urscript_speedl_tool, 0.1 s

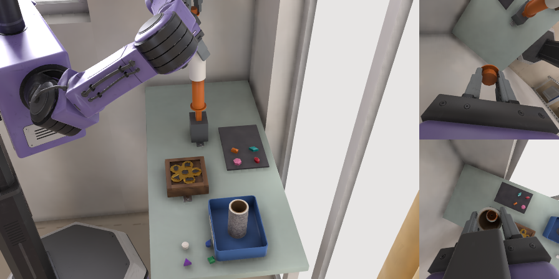R -28 664 1124, 38 87 32, 65 0 -76, 47. L -50 642 1340, 0 100 0, -78 0 -63, 31. Base. Camera 980, 0 66 75, 100 -1 0

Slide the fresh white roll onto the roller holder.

speedl(in_tool([-0.028, 0.000, 0.058, 0.00, 0.00, 0.00]), a=5) # right
rq_move(132) # right
speedl(in_tool([0.000, 0.000, 0.000, 0.00, 0.00, 0.00]), a=5) # left
rq_move(255) # left
set_base([0.000, 0.000, 0.00])
